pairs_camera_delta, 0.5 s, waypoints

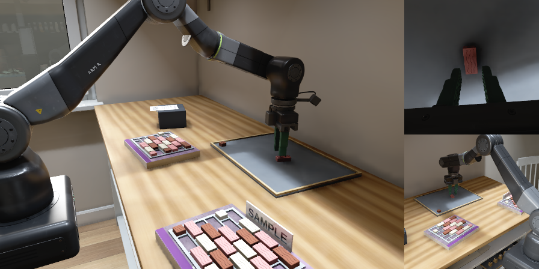R 227 42 867, 2 95 33, 10 32 -94, 28. Base. Camera 370, -2 -95 -32

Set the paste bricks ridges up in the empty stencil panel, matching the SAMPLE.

position x=+0 y=+18 z=+7 | base forward=+0 left=+0 turn_left=+0.0
